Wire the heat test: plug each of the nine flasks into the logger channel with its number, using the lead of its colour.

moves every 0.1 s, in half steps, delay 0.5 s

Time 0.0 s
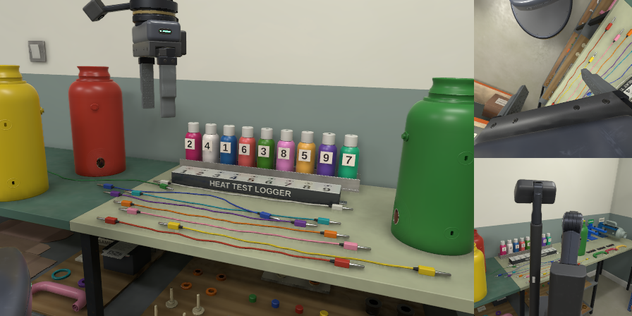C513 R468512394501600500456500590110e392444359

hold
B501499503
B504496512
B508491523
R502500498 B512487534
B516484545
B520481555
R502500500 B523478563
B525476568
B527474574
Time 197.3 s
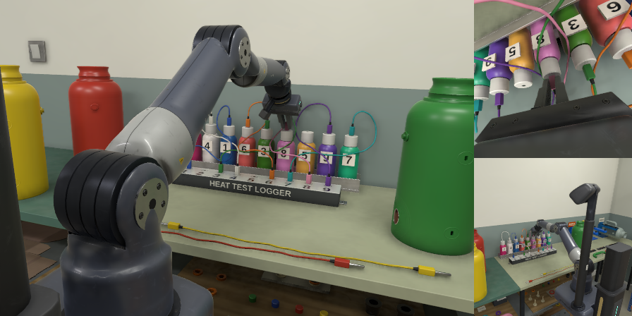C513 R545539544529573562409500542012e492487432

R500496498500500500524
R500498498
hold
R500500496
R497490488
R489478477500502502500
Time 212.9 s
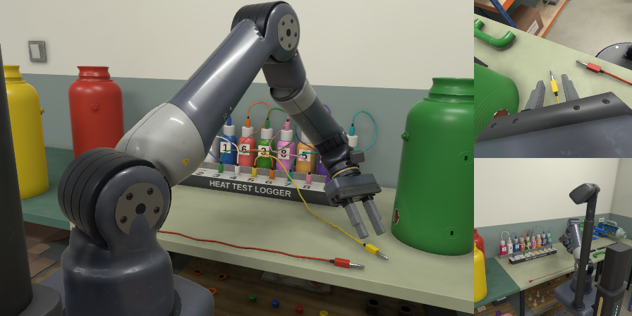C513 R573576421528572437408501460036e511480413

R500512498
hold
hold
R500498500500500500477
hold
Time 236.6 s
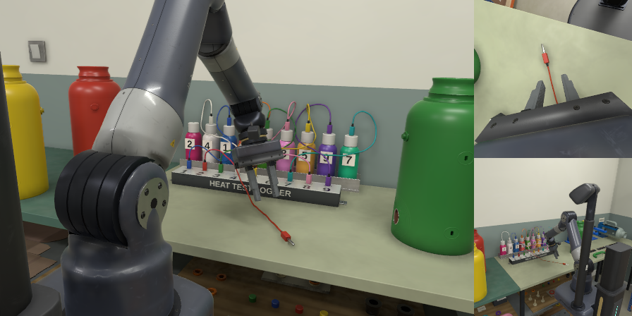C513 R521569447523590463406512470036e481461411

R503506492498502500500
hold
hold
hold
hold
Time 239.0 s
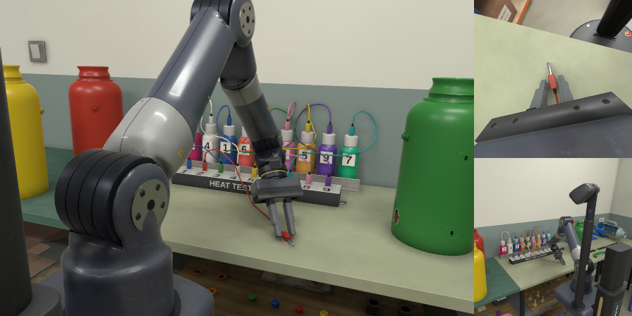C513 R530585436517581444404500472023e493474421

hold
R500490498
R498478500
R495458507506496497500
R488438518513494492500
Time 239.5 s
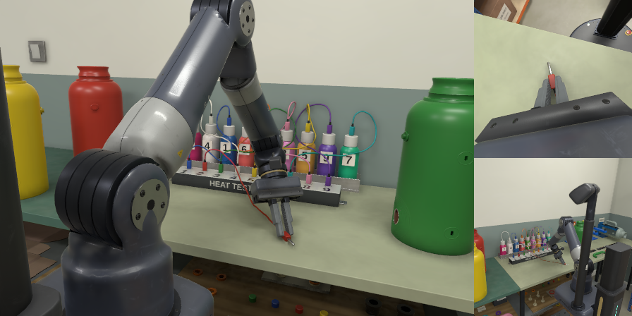C513 R530585436517581444404501472012e493474421

R477422529519494492500
R467416538525494491500
R456418548531494492500
R446422555533492492500
R439426564535490494500
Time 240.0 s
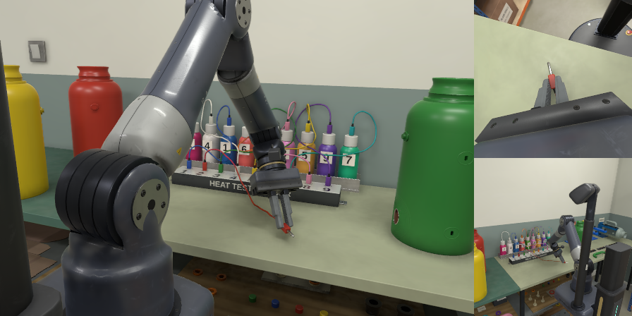C513 R529578437519583447405503470012e491471418

R434434571536490498500
R431440577534490500500
R428446582534490500500
R428454586532490502500
R428460588531492506500
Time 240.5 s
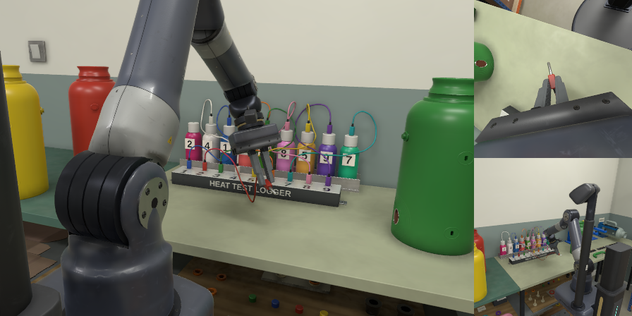C513 R518557450530591473408520466012e477456404

R429466592529492508500
R429468596529494508500
R432472599529496508500
R434476601530496510500
R438480602528498511500
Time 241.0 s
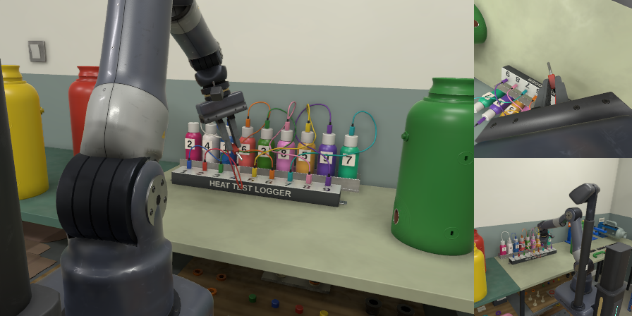C513 R498542472531595505411531466012e466451395

R441482608528500513500
R445486612528502515500
R453488611526504515500
R460490612528504517500
R466492615529506519500
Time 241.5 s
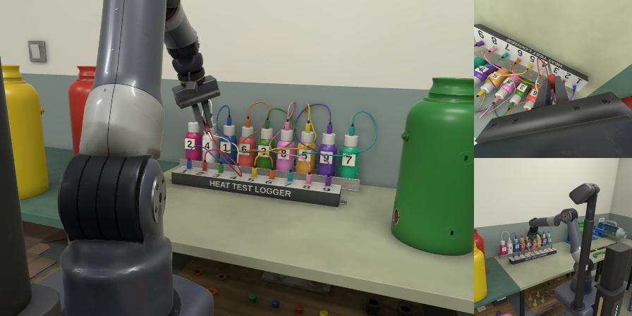C513 R479534499522592531410532471012e462453400

R476494618531510520500
R486496617531512520500
R494498614531514522500
R503500604531514522500
R511500591529514521500
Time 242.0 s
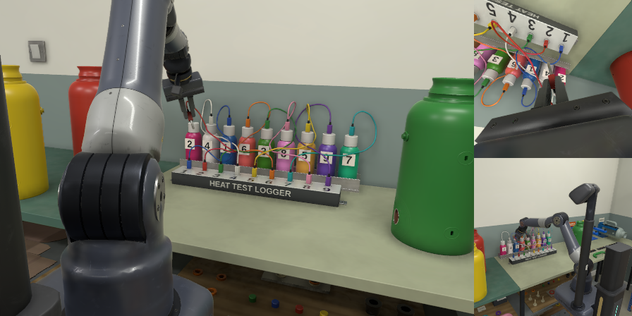C513 R465530530511584553405525481012e459461415

R516500577525512519500
R513502559518508512500
R511502543513504506500
R509500527510502503500
R506500515
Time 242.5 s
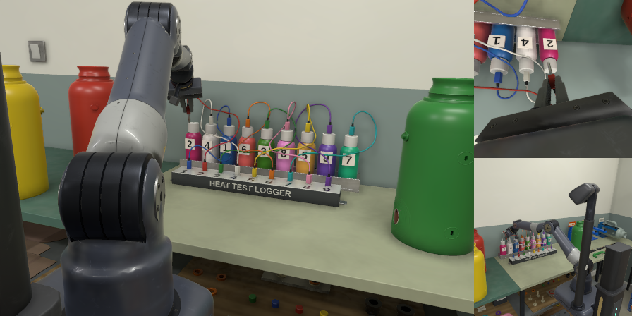C513 R462529560503568573400508497012e459478433

hold
R502500500
hold
hold
hold
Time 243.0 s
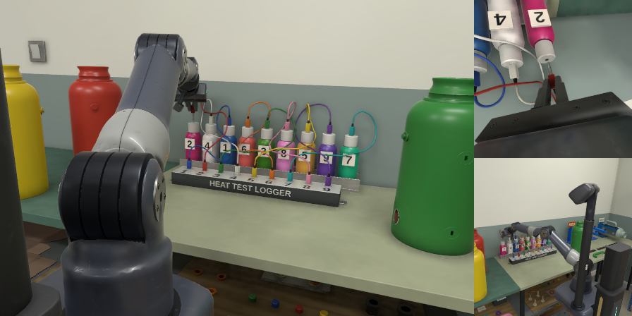C513 R464530574502558581400500502012e461491441

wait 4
R503496496
hold
hold
hold
R501498496502500500500
R503498496
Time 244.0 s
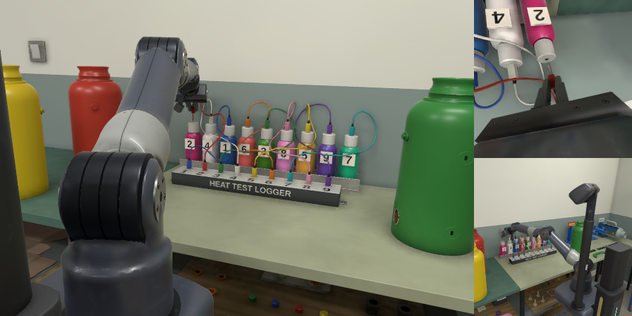C513 R465530574502558581400500502012e461492442

R503504496
R502510498
R502514498
R501514496
R501510496
hold
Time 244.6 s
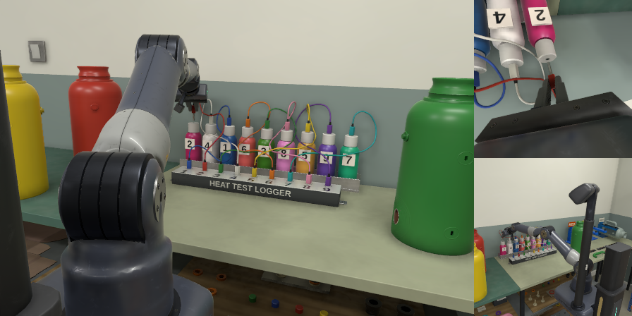C513 R465530574502557582400500502012e461491442

hold
hold
R504508498
R504520498
R504526498498500500500
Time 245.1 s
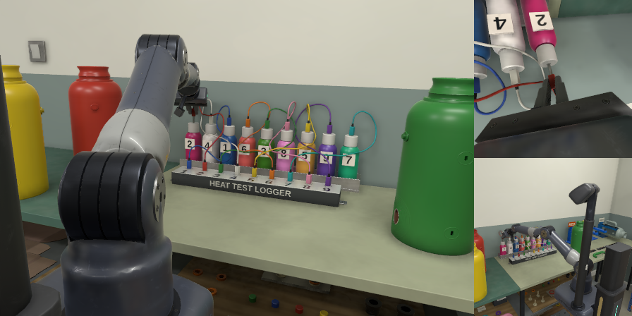C513 R465534574502557582400500502012e461492442

R504528498496500500500
R504526498496500499500
R504530498494500499500
R504534498
R504536498
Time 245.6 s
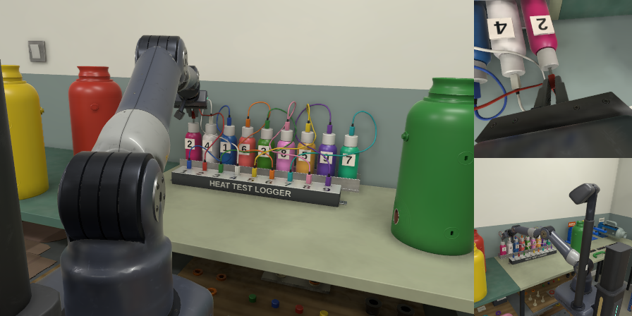C513 R465536574502557582400500502012e461492442

R504536498
R504536498492502499500
R504538498
hold
hold
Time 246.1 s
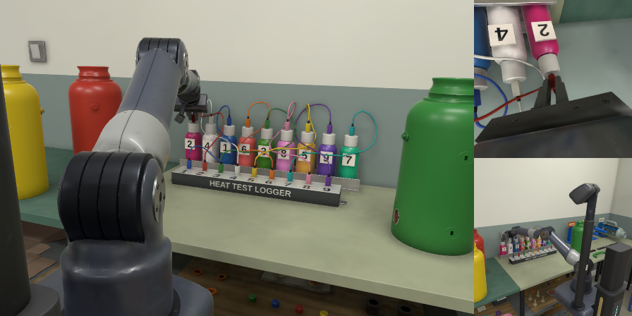C513 R465539574501557582400500502012e462493443

R504522498494500501500
R504508498496500500500
R504500498498500500500
R504494498500500500500
hold
hold
